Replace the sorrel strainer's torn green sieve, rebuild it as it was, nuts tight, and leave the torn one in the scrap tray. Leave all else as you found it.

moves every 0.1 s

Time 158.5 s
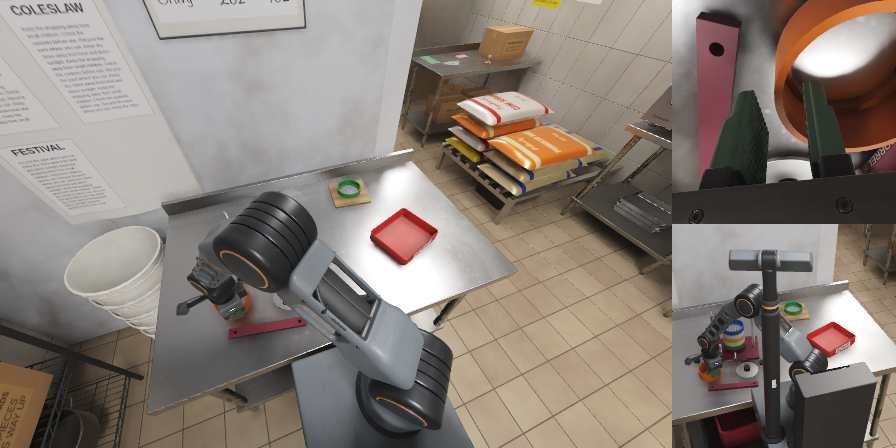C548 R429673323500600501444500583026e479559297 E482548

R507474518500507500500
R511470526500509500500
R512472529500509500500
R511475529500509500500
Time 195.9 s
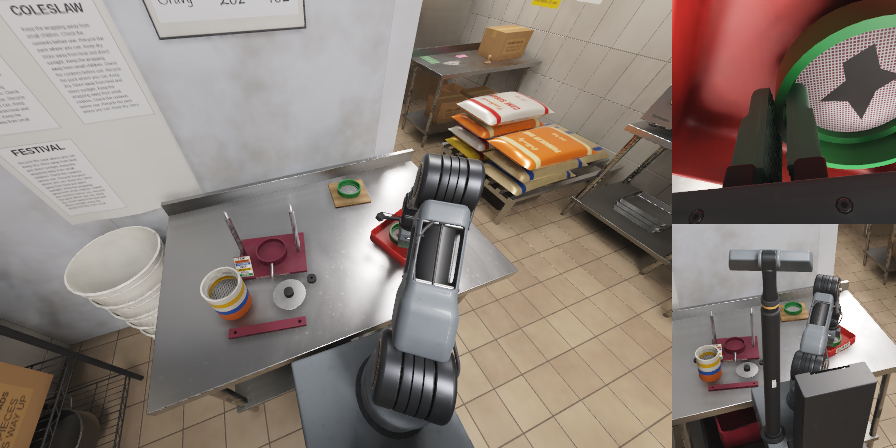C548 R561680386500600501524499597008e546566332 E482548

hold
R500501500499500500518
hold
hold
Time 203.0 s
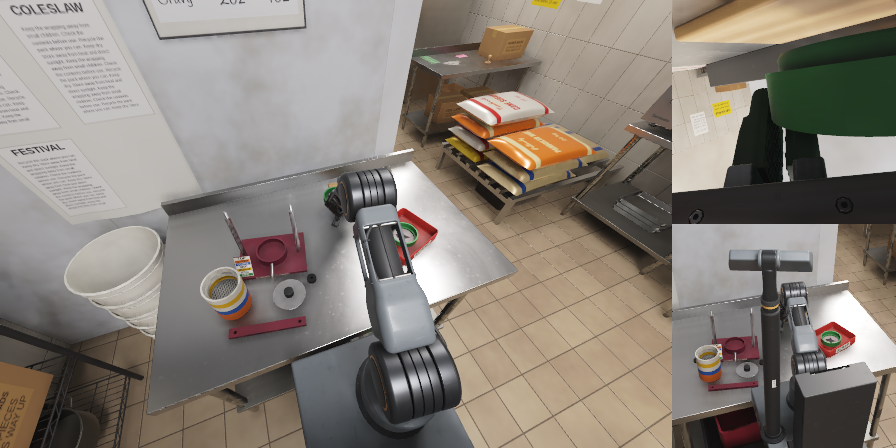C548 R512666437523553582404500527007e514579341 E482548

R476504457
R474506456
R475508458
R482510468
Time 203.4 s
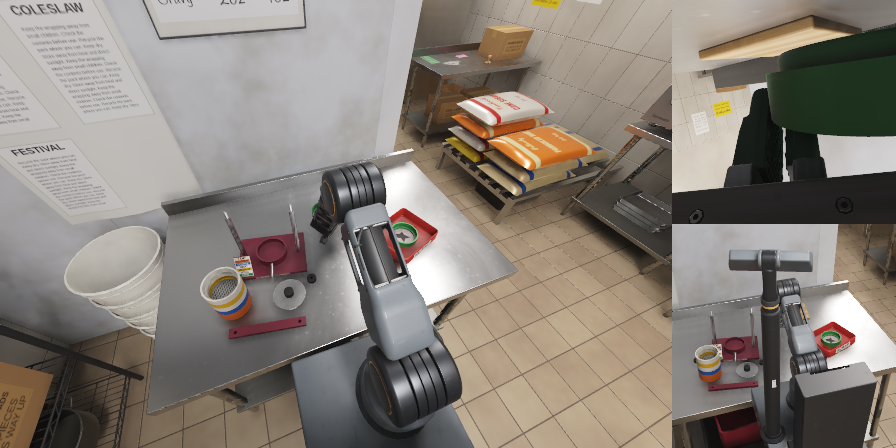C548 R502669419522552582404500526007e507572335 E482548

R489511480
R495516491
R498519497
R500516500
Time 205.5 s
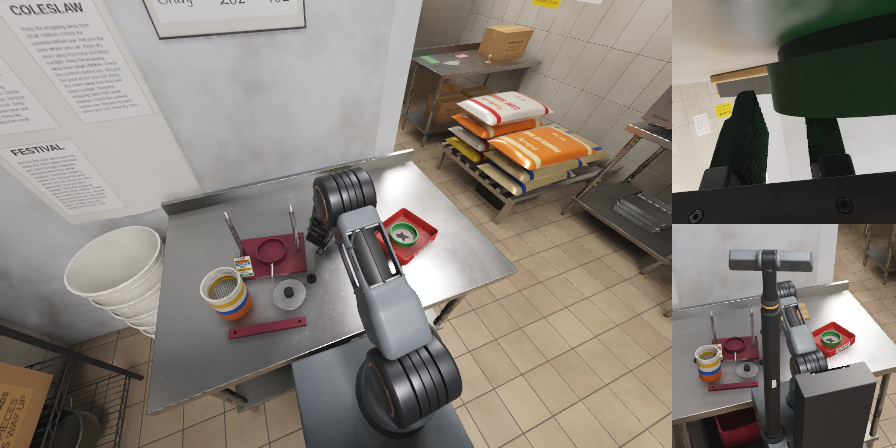C548 R499676413523553582404500527026e503575335 E482548

R495491484497502504500
R496493489494505508500
R497496494492507512500
R497498497491508513500
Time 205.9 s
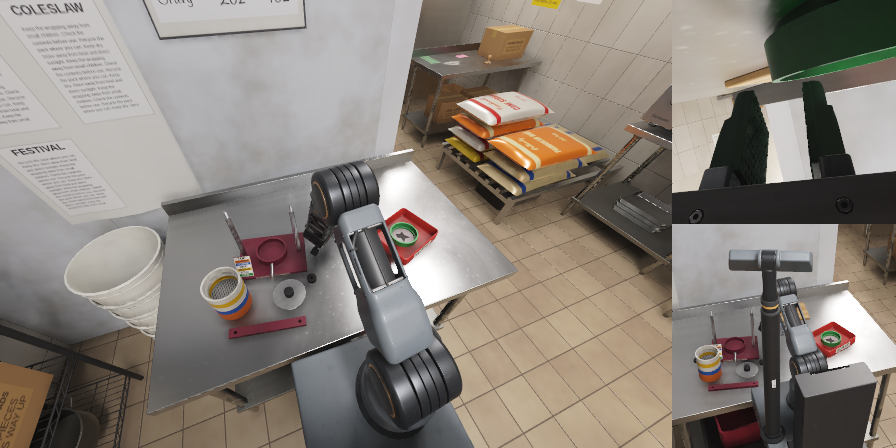C548 R497673408521561576406491533026e503569331 E482548

R497498497491509513500
R496497498491510513500
R496498498490510513500
R497498498490510512500
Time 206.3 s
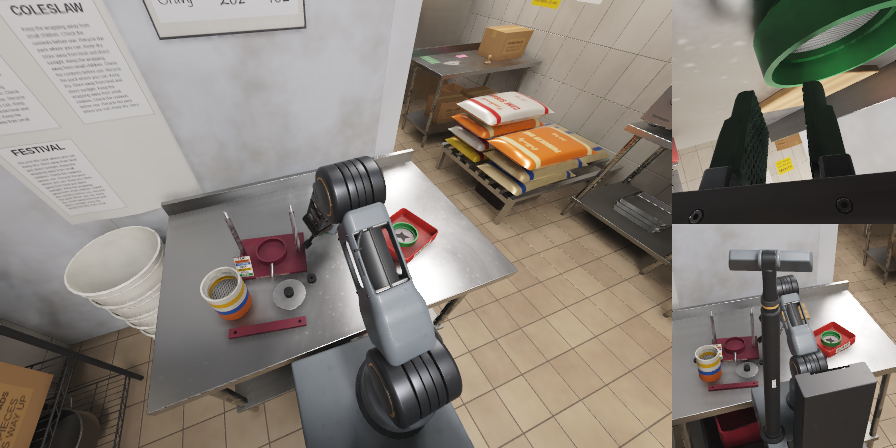C548 R496672407518575564415479548026e505566329 E482548

R497498497491511512500
R497498497491512511500
R496498497490512510500
R496497497490512510500
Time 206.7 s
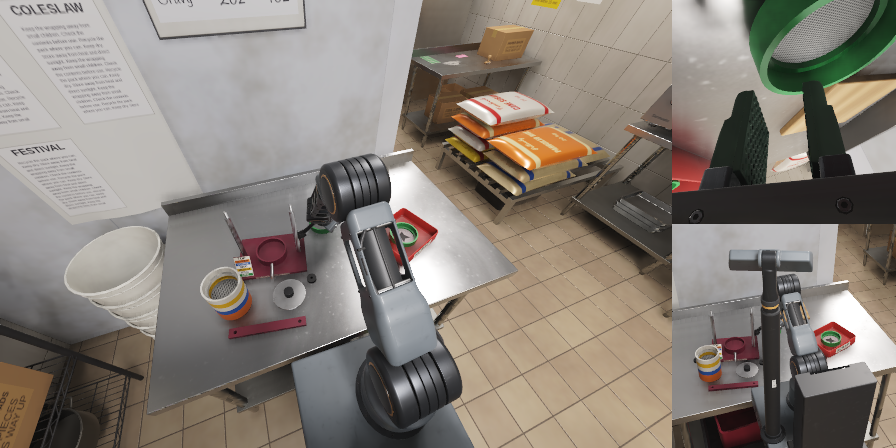C548 R494671406515585550429474565026e507564329 E482548

R496497497489512510500
R496498497489512510500
R495498496489513509500
R496498496489513508500
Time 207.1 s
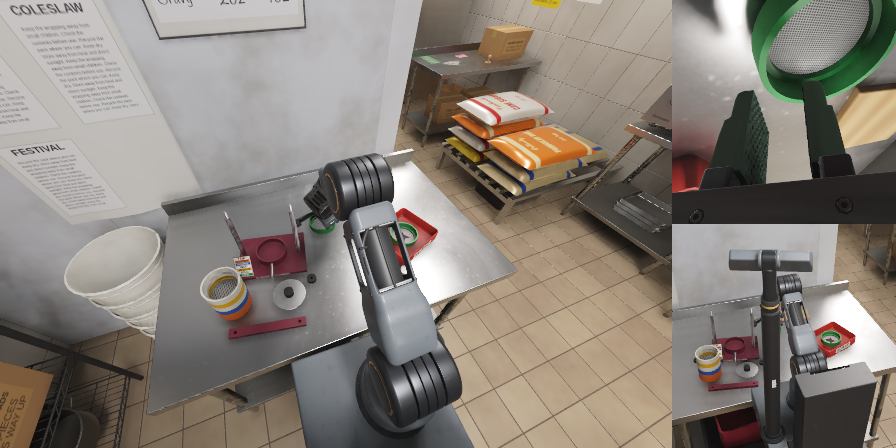C548 R493670405510594534446476581026e508565330 E482548

R496498497489513508500
R495498497489514507500
R494498497489514506500
R494498497489514506500
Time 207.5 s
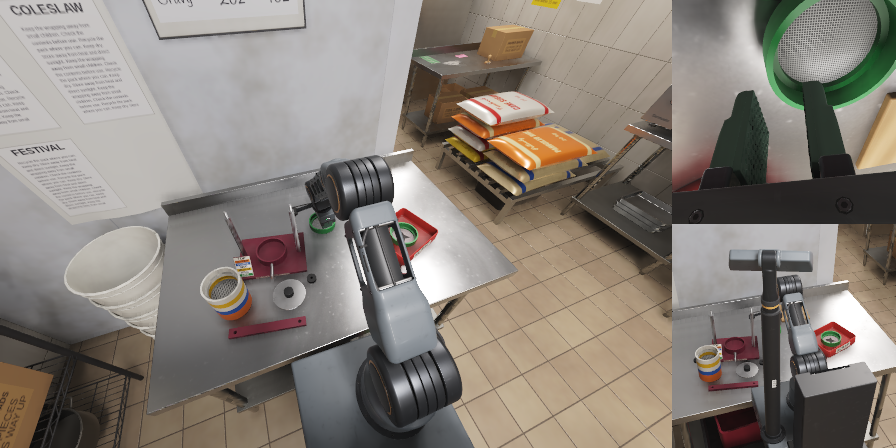C548 R490669403505598517466486593026e509567332 E482548

R495499497489513505500
R497501498490512504500
R498503499491510503500
hold
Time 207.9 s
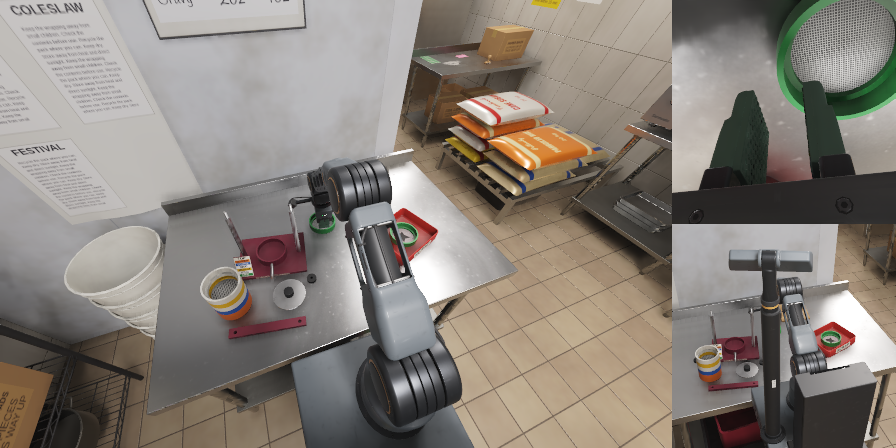C548 R489669403500600502484498599026e509571335 E482548

R500501499498502500500
hold
R500500500500500500500
R500501501
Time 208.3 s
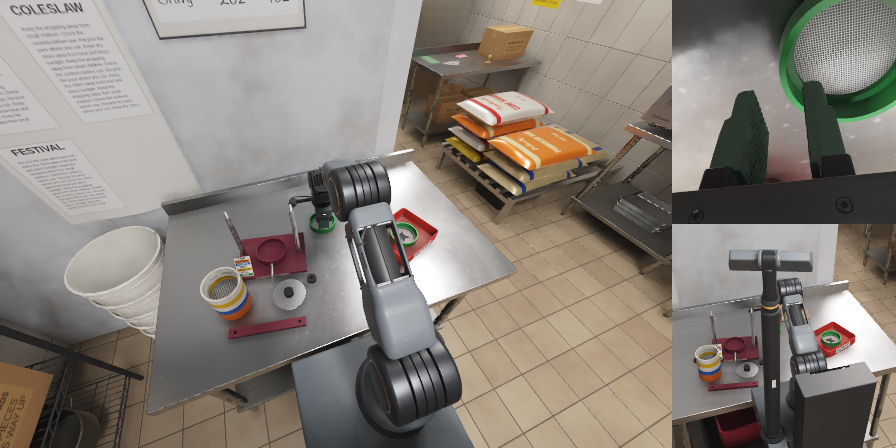C548 R489669402500600500485500599026e509572335 E482548

R500506500
R501513500
R501519501
R501522501
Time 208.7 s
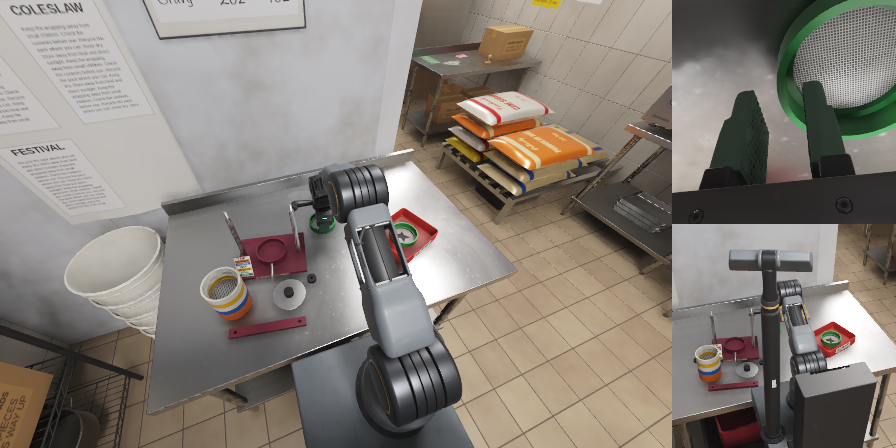C548 R489675403500600500485500599026e509575337 E482548

R500520500
R500515500
R500508500
hold
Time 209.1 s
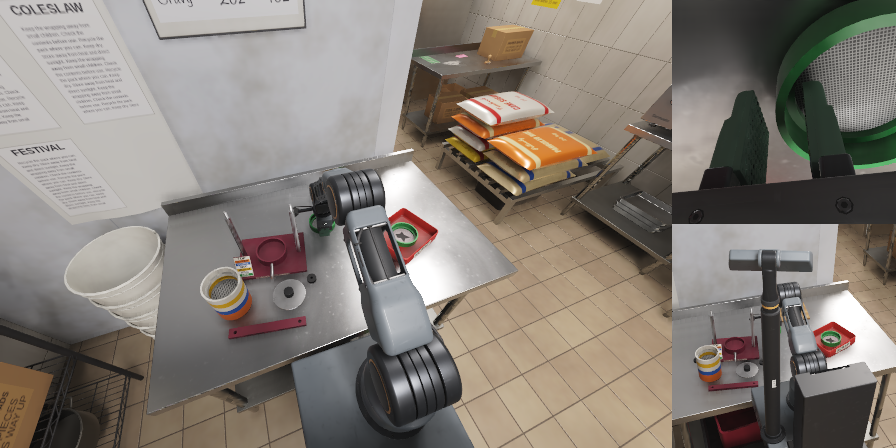C548 R489681403500600500485500599026e508579339 E482548

hold
R500499500500500500474
hold
hold
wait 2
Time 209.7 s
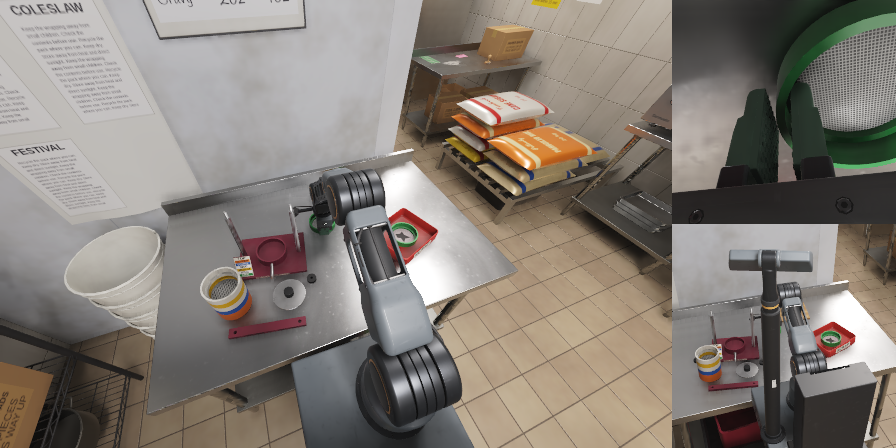C548 R489681403500600500485500599009e508578339 E482548

hold
hold
hold
R500494500
R501486499
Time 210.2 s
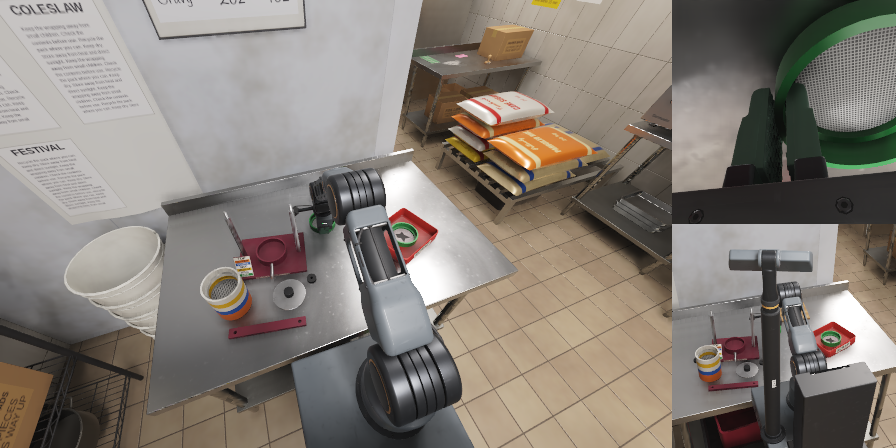C548 R489679403500600500485500599008e508578339 E482548

R503479490
R505477478
R505479464
R503482454
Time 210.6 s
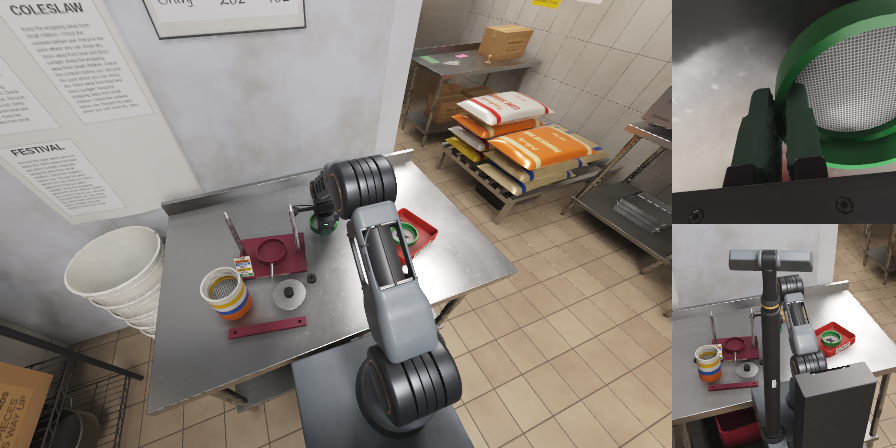C548 R491670391500600500485500599008e510566332 E482548

R499486449
R496489448
R491491448
R486492449
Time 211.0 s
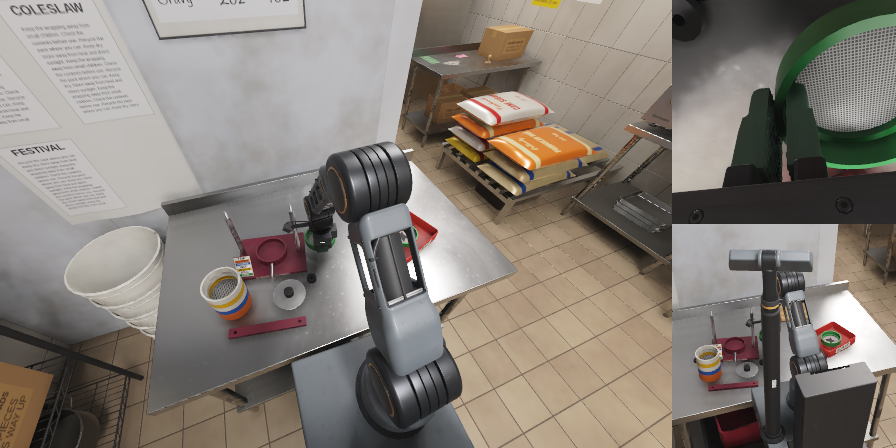C548 R488665369500600500485500599008e510553319 E482548

R480493451
R473494455
R463496465
R455497477
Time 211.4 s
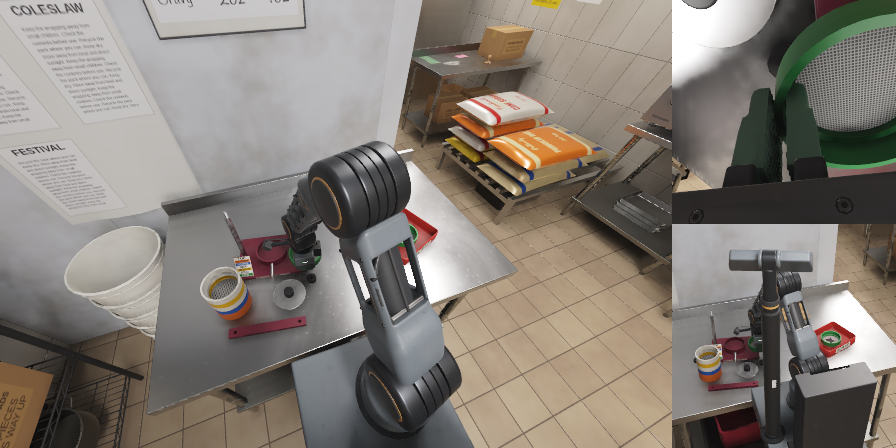C548 R475663352501600500485500599008e506548308 E482548

R449499494
R449500510
R452502523
R457504530
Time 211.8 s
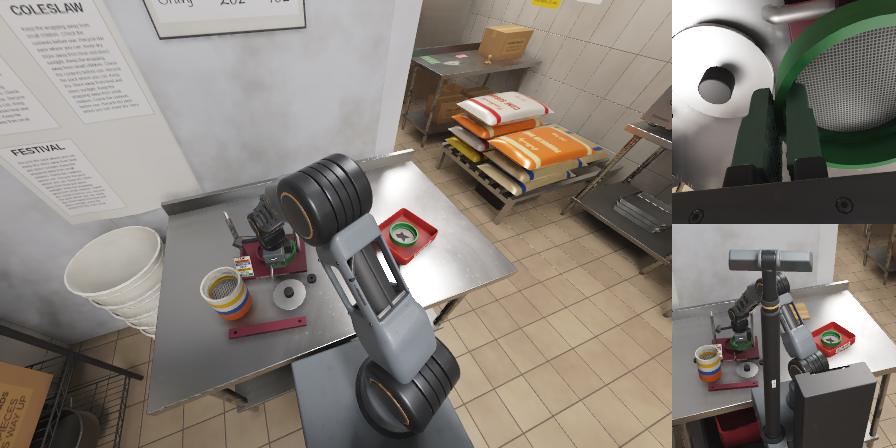C548 R454663357501600500485500599008e496553310 E482548

R468506529
R478507523
R488508514
R495509506
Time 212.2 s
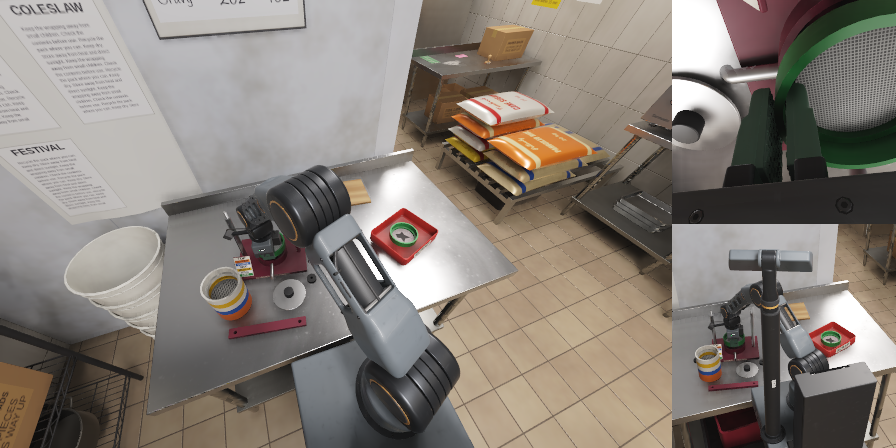C548 R446667365500600500485500599008e489562316 E482548

R499506502
hold
R501500500
hold
hold
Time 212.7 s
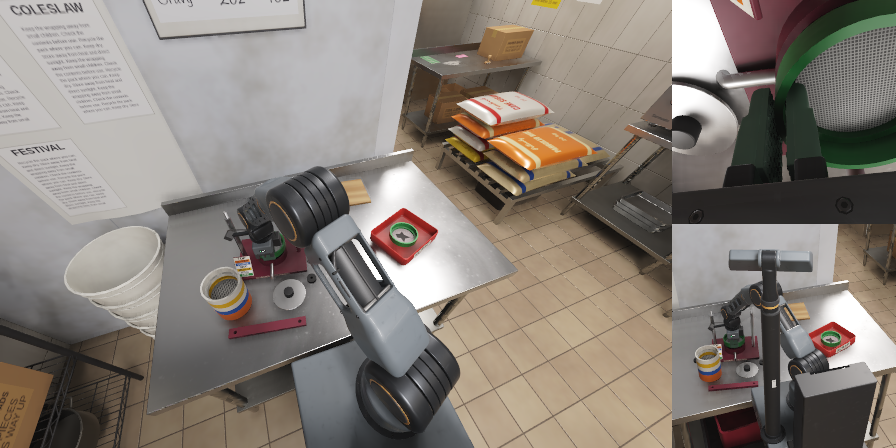C548 R446668366500600500485500599008e489563317 E482548

R500503500
R500507500
R500509500
R500508500
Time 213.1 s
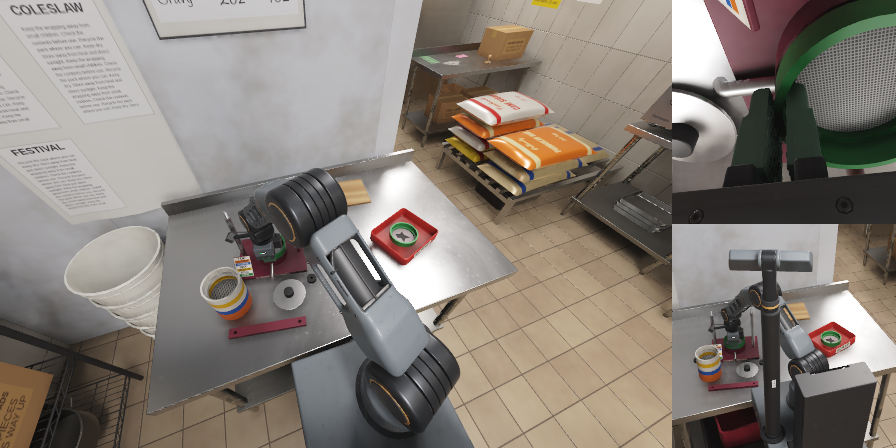C548 R446671365500600500485500599008e488565318 E482548

hold
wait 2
R500501500500500500518
hold
hold
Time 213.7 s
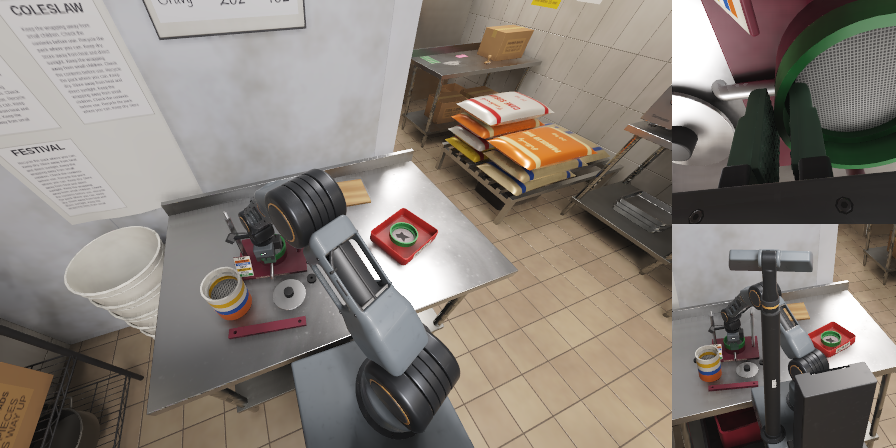C548 R446671365500600500485500599016e488565318 E482548

hold
hold
hold
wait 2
R501493500
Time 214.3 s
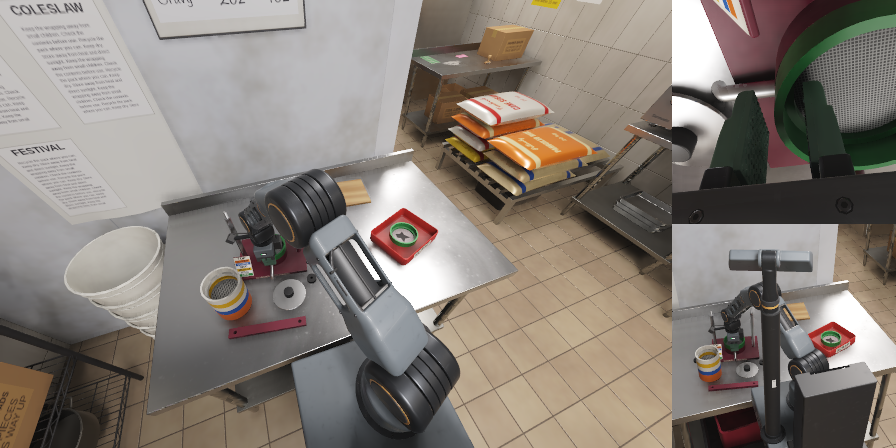C548 R446671365500600500485500599026e488565318 E482548

R500487499
R499483497500498500500
R497481493500496500500
R493476484500494500500
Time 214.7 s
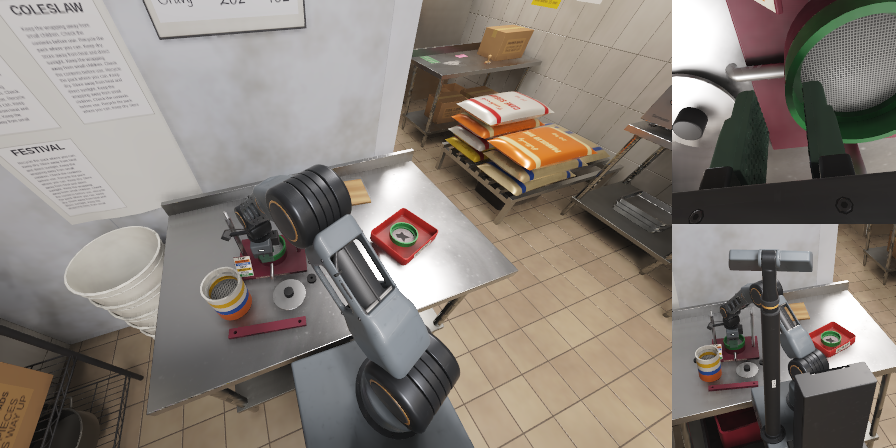C548 R445664363500600500481500598026e489561315 E482548

R489472475500491500500
R488471471500490500500
R489471471500490500500
R488475467500490500500
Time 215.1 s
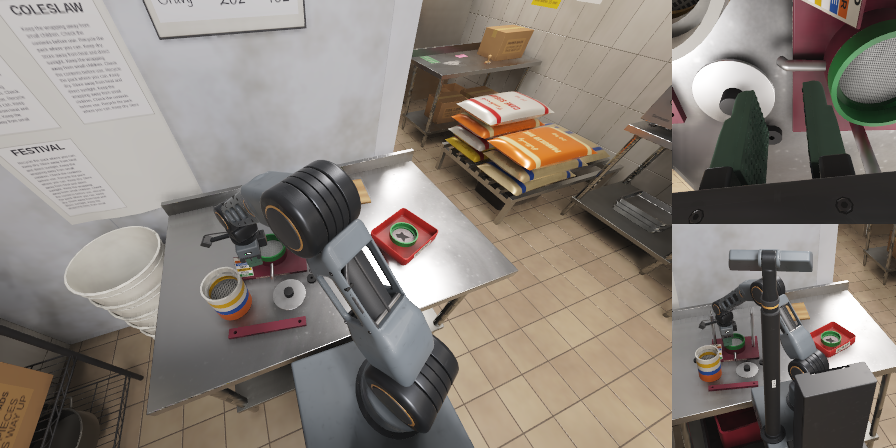C548 R440651351500600501467499594026e492553306 E482548

R487481462499489500500
R484484458499488500500
R482485457500488500500
R482488458500489500500
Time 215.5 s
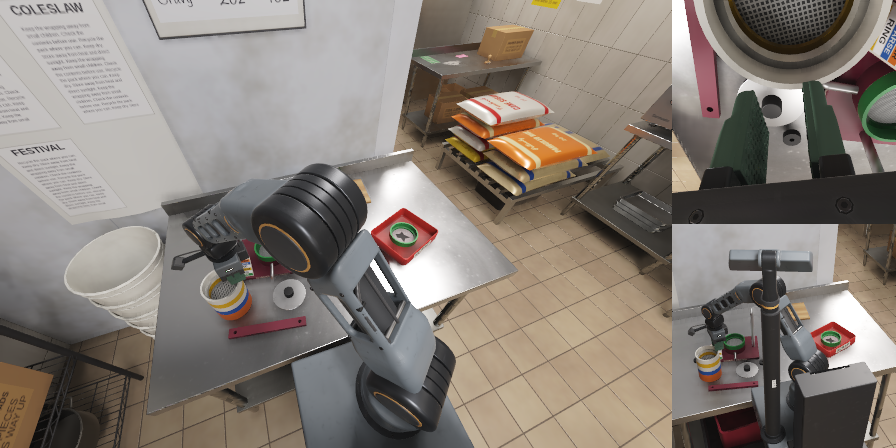C548 R433644333500600501451499587026e493548296 E482548

R484491463499490500500
R488496474499493500500
R493500484500496500500
R497501493
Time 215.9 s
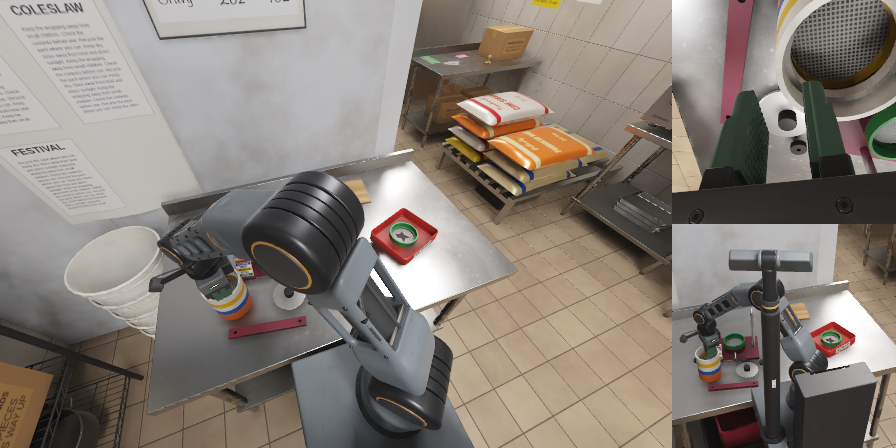C548 R429643323500600501443500582026e492547291 E482548

hold
hold
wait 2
R500507501
R501514501
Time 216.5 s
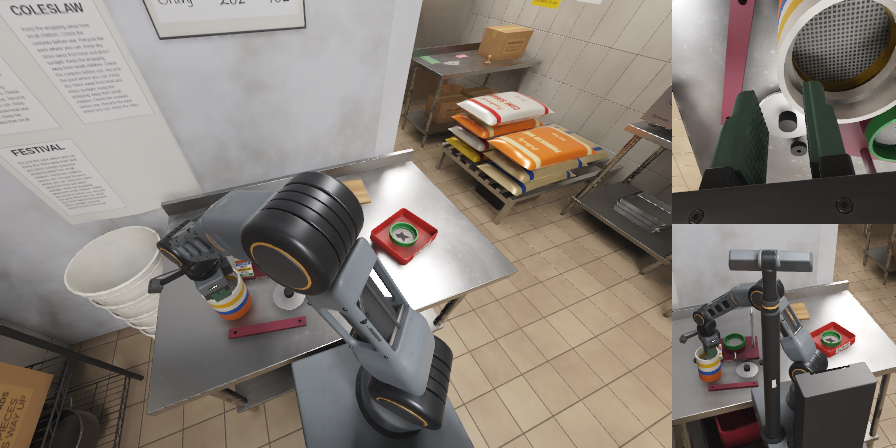C548 R428644323500600500444500583026e491547291 E482548

R501520501
R501521500
R500519500
R500514500
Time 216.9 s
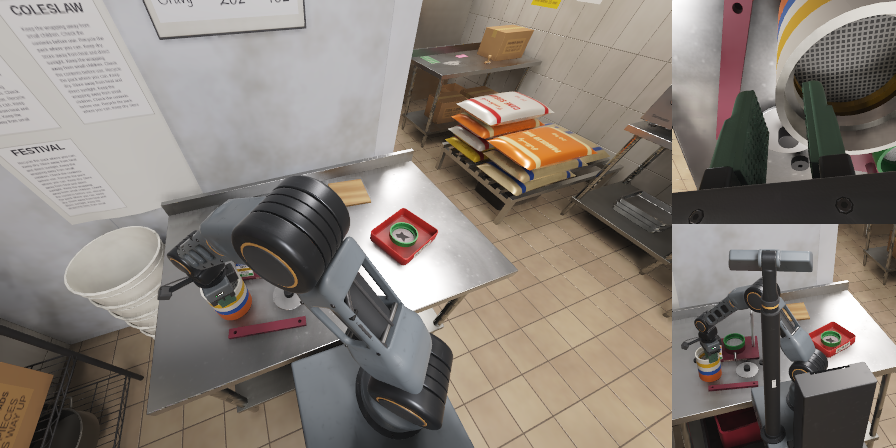C548 R429652323500600500444500583026e488550293 E482548

R500507500
R501502500
hold
R500500500500500500474
hold
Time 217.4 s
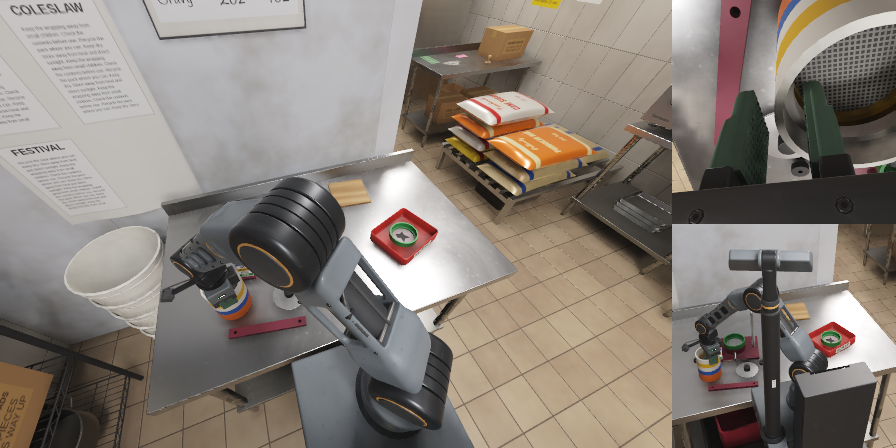C548 R429654323500600500444500583026e487551293 E482548

hold
hold
hold
hold
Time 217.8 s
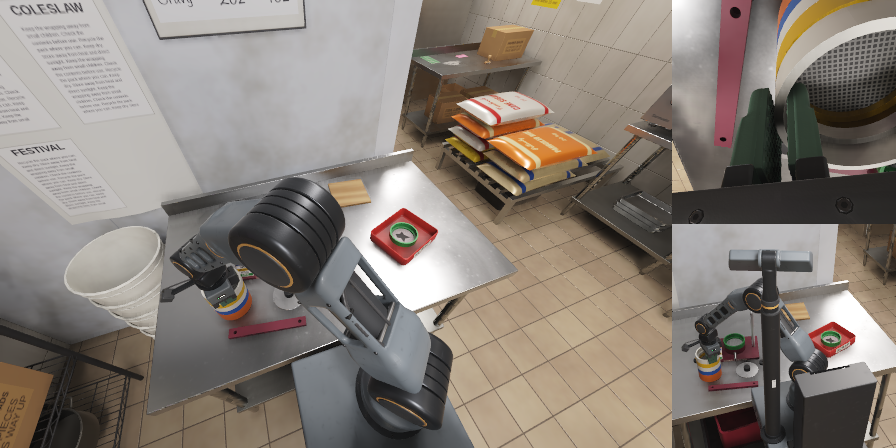C548 R429654323500600500444500583008e487551293 E482548

hold
hold
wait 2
R500496500
R500491500
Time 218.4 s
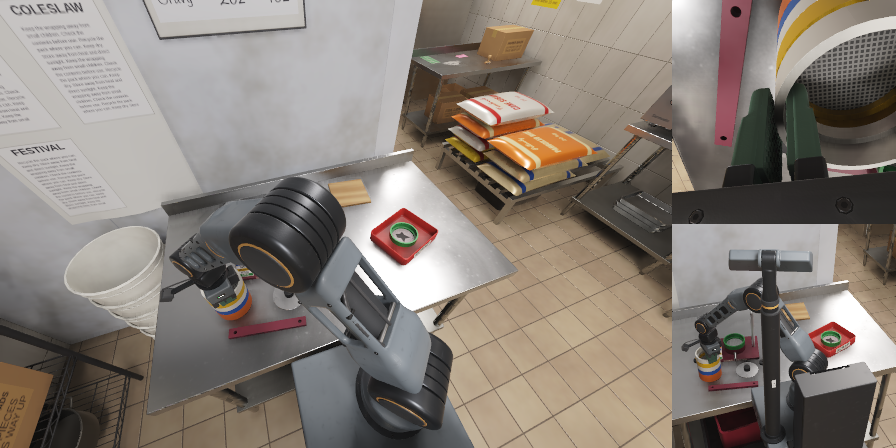C548 R429653323500600500444500583008e487550293 E482548

R500485501
R502483504500501500500
R506484515500505500500
R511487527500508500500
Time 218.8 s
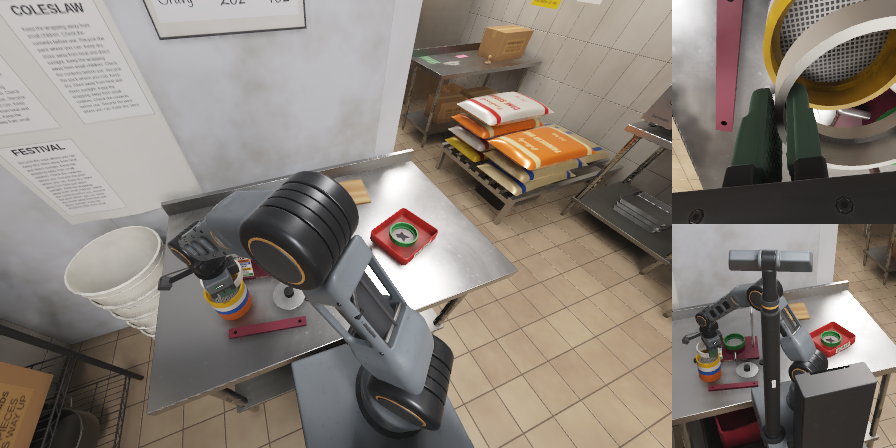C548 R430646327500600500448500585008e490548293 E482548

R516493538500510500500
R518499545500512500500
R519507548500513500500
R518514546500513500500
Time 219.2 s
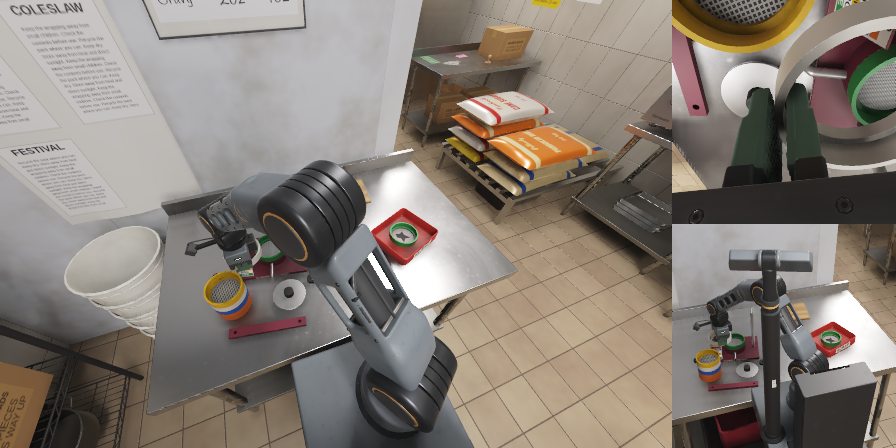C548 R438647346500600499464500593008e493550300 E482548

R517520544501513500500
R517523542501513500500
R515525535501512500500
R512525528500510500500
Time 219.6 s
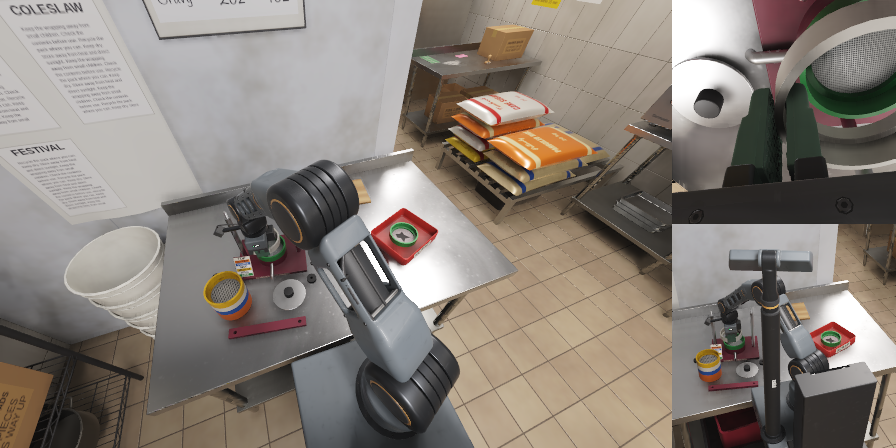C548 R445657363500600500481500598008e492557311 E482548

R506520516500506500500
R502514506
R501507501
hold
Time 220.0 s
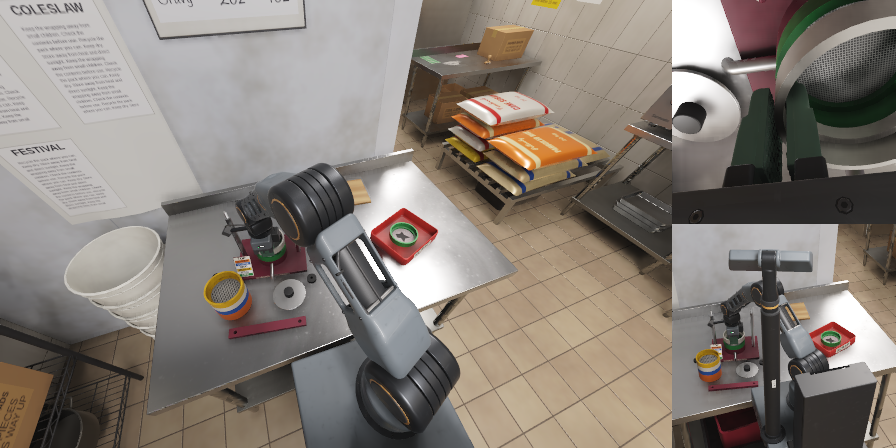C548 R446663366500600500485500599008e490561316 E482548

hold
hold
R499503499
R499507499
R499508499
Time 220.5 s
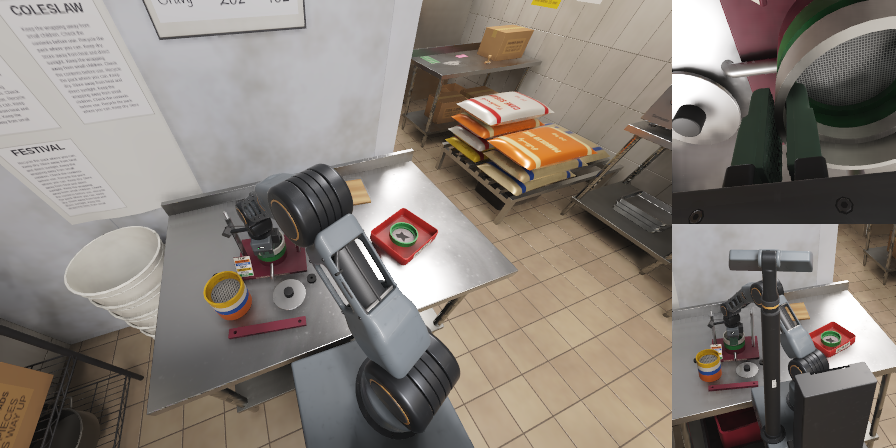C548 R446664365500600500485500599008e490562316 E482548

R500508500
hold
hold
R500502500500501500518
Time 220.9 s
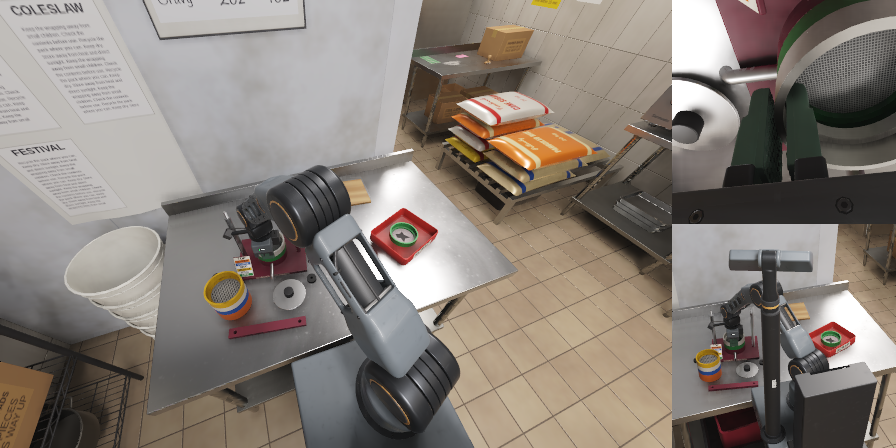C548 R446666365500600500485500599008e489562316 E482548

hold
hold
hold
hold
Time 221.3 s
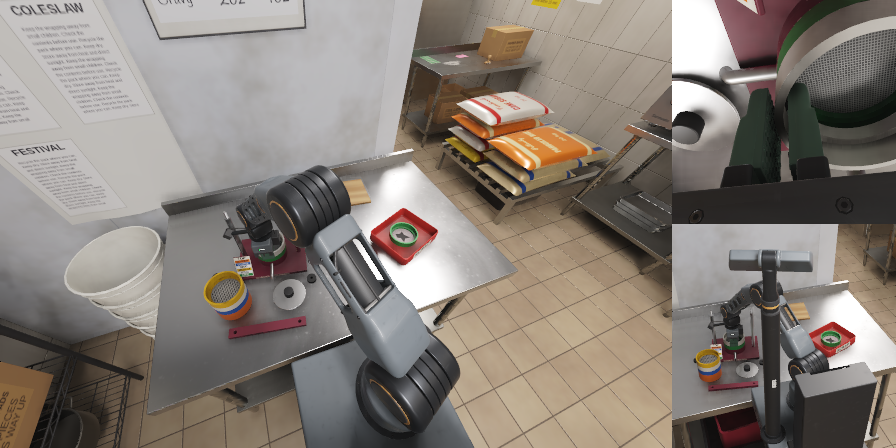C548 R446666365500600500486500599014e489562316 E482548

hold
hold
hold
hold
hold
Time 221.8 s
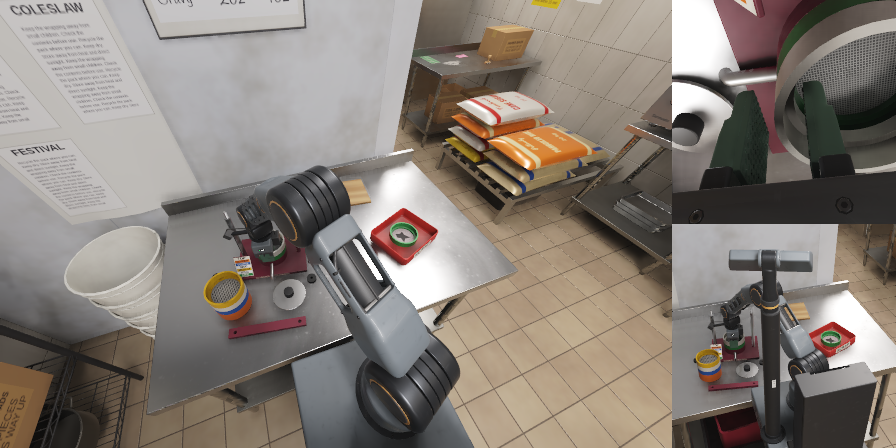C548 R446666365500600500486500599026e489563316 E482548

R501494500
R500488499500499500500
R499483497500498500500
R497483492500497500500
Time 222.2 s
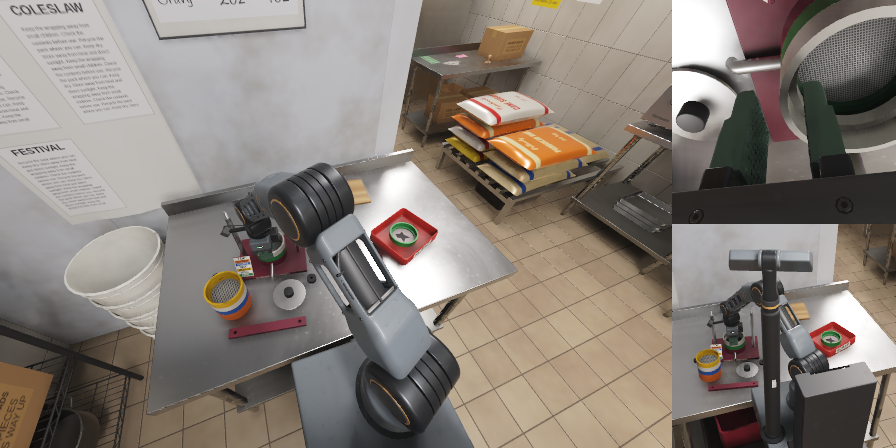C548 R446661364500600500484500599026e490560315 E482548

R493483484500494500500
R490484476500492500500
R490488474500492500500
R490491475500492500500
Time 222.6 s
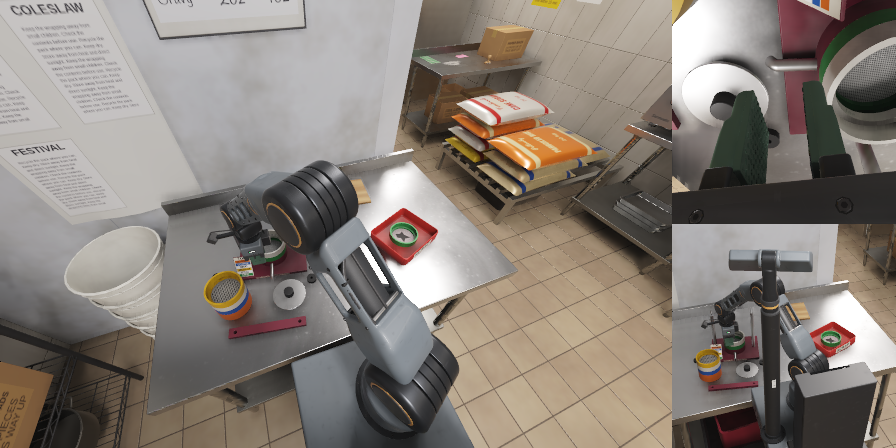C548 R442655355500600500473500596026e491555309 E482548

R488491470500491500500
R484489462500489500500
R482488456500487500500
R482488454499487500500
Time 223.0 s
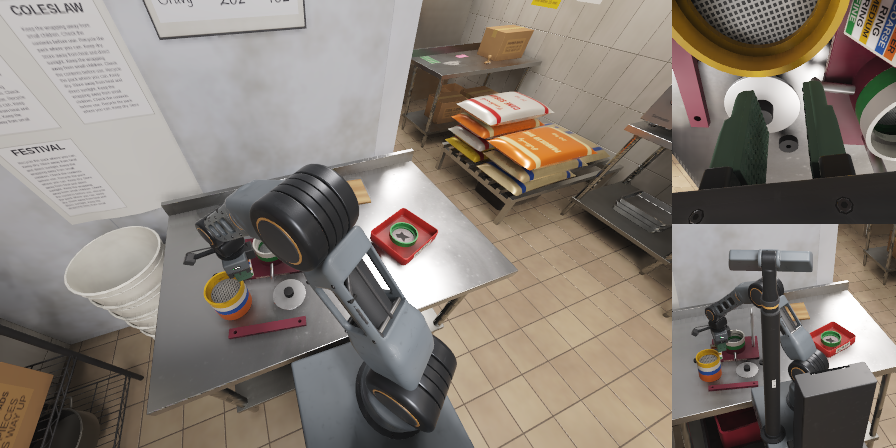C548 R435650338500600501457499590026e491551300 E482548

R483490457499488500500
R484493462500489500500
R489498472500491500500
R493501483499495500500
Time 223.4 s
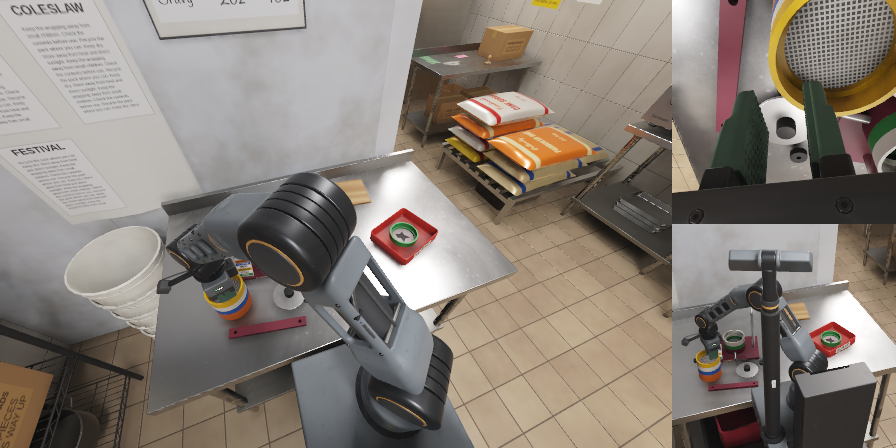C548 R429648324500600501444500583026e490548292 E482548

R497502493499498500500
hold
hold
hold
R500506501
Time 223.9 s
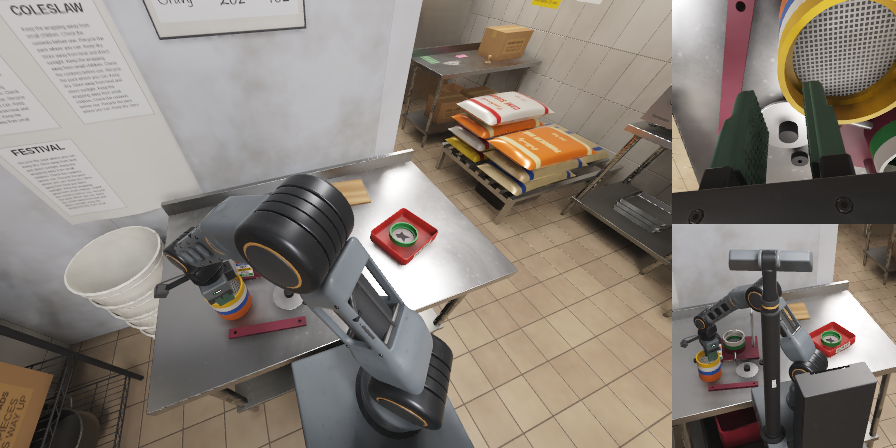C548 R428649323500600500443500582026e489549292 E482548

R500513501
R501519500
R501521500
R501519500
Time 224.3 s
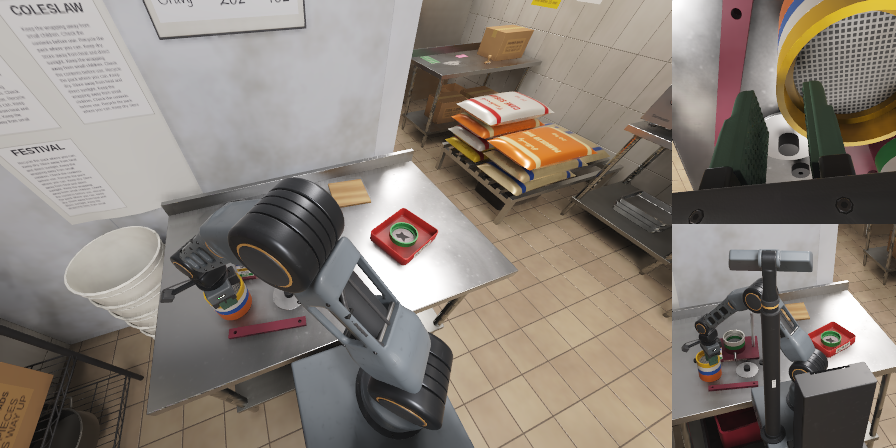C548 R429656323500600500443500582026e486551294 E482548

R500515500
R500508500
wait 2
R501499500500500500474
hold
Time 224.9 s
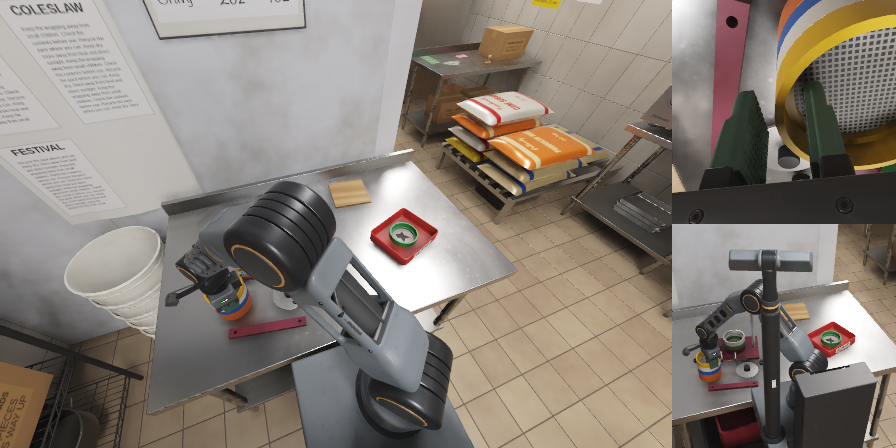C548 R429660323500600500443500582026e484553294 E482548

hold
hold
hold
hold
